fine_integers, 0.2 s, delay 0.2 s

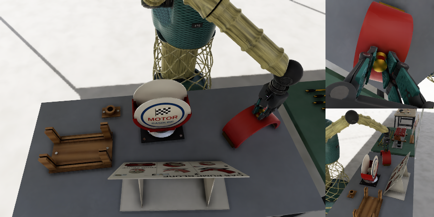R 763 146 159, 0 0 -100, -95 -31 0, 23. Camera 1211 -341 913, -57 9 -82, 14 99 1
76269,14601,15895,25432,-18413,-58,2291

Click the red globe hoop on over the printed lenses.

76274,14595,24584,25068,-18944,-61,16
